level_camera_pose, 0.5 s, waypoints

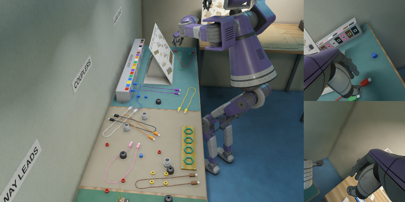R 414 633 1997, 0 100 0, -32 0 95, 22, tips 15 28 124, 24 65 126, 6 66 125, -10 40 66. L 202 899 1936, 1 100 0, 99 -1 11, 23, tips 15 -27 125, 23 -66 125, 7 -66 125, -10 -40 66. Base. Camera 966, 0 60 80, 100 1 0
R604658749500600500468500595022t500500500i500500500m500500500r500500500 L550725734501600500599499511023t500500500i500500500m500500500r500500500 B500500500

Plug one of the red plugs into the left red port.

Rm501500500 L548728734500600500599500513023i500499500
